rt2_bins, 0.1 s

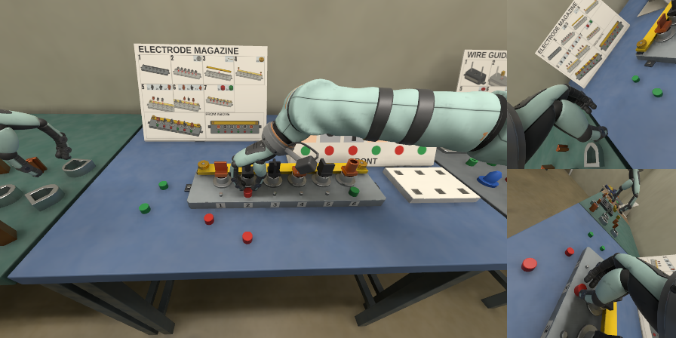R 571 -11 57, 0 0 -100, 20 98 0, 13, tips 13 26 104, 18 52 105, 3 52 105. L 563 342 136, 0 0 -100, -98 21 0, 35, tips 13 -15 105, 17 -63 106, 4 -63 105. Base. Head -3 18. Camera 293 -4 343, 76 -5 -65, -5 -100 2

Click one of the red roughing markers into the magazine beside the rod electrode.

0 128 128 126 128 128 128 233 128 129 128 128 127 128 128 127 128 128 128 128 128 128 128 143 128 128 128 128 128 128 128 128 128 128 128 128 128 128
